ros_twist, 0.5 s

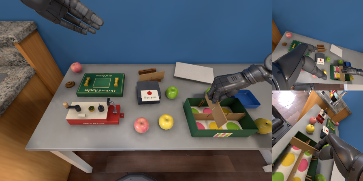R 420 -335 143, 6 3 -100, 6 100 4, 0, tips 15 37 125, 24 50 126, 7 51 125, -10 43 56, -22 42 51. L 433 95 450, 3 -81 -59, -89 -28 35, 96, tips 15 12 123, 21 -106 124, 4 -106 125, -13 -107 122, -28 -104 102. Base. Head 0 46. Camera 96 -1 571, 66 0 -75, 0 -100 0

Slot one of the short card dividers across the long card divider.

right_twist: {linear: {x: -0.003, y: 0.000, z: -0.014}, angular: {x: 0.00, y: 0.01, z: 0.00}}
right_gripper: {position: 0.000}
right_thumb: {thumb_x: -0.001, thumb_y: 0.002, thumb_z: -0.002}
right_index: {index_x: 0.001, index_y: 0.002, index_z: 0.001}
right_middle: {middle_x: 0.000, middle_y: 0.000, middle_z: 0.000}
right_ring: {ring_x: 0.000, ring_y: 0.000, ring_z: 0.000}
right_little: {little_x: 0.000, little_y: 0.000, little_z: 0.000}
left_twist: {linear: {x: 0.000, y: 0.000, z: 0.000}, angular: {x: 0.00, y: 0.00, z: 0.00}}
left_gripper: {position: 0.096}
left_thumb: {thumb_x: 0.000, thumb_y: 0.000, thumb_z: 0.000}
left_index: {index_x: 0.000, index_y: 0.000, index_z: 0.000}
left_middle: {middle_x: 0.000, middle_y: 0.000, middle_z: 0.000}
left_ring: {ring_x: 0.000, ring_y: 0.000, ring_z: 0.000}
left_little: {little_x: 0.000, little_y: 0.000, little_z: 0.000}
cmd_vel: {linear: {x: 0.000, y: 0.000}, angular: {z: 0.000}}
head: {pan: 0.00, tilt: 0.00}
